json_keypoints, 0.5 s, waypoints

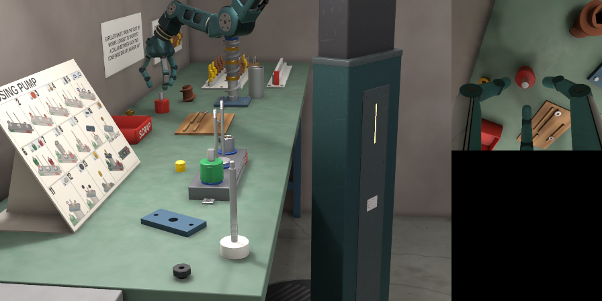R 628 32 97, 0 0 -100, -81 -58 0, 63, tips 0 -40 152, 35 20 152, -34 20 152. Base. Camera -978 1290 477, 69 -66 -29, -70 -71 -3
{"arm": {"points": [627.4, 32.3, 216.8, 661.5, 56.4, 96.9, 594.3, 8.1, 96.6], "thumb": [0.0, -39.7, 152.1], "index": [34.5, 19.9, 152.5], "middle": [-34.2, 19.7, 152.2]}, "base": [0.0, 0.0, 0.000]}

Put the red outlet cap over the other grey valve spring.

{"arm": {"points": [629.3, 34.9, 150.6, 663.3, 58.9, 30.7, 596.3, 10.7, 30.4], "thumb": [0.0, -39.8, 152.1], "index": [34.3, 19.6, 151.7], "middle": [-34.4, 19.7, 152.1]}, "base": [-0.1, 0.0, 0.000]}
